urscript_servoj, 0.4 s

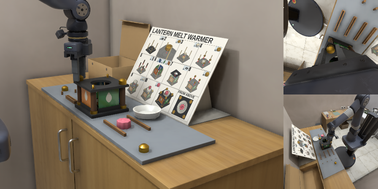R joints -4 19 100 0 61 -125, 432 26 125, 0 1 -100, 78 63 0, 34. Torso joints 530. Base. Camera -37 -1075 414, 53 80 -29, 84 -55 1
servoj([-0.0645, 0.3392, 1.7392, 0.0064, 1.0610, -2.1903])
rq_move(177)
set_torso([0.530])
set_base([0.000, 0.000, 0.0000])

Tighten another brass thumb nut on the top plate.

servoj([-0.0662, 0.3374, 1.7416, 0.0030, 1.0565, -2.7979])
rq_move(223)
set_base([0.000, 0.000, 0.0001])
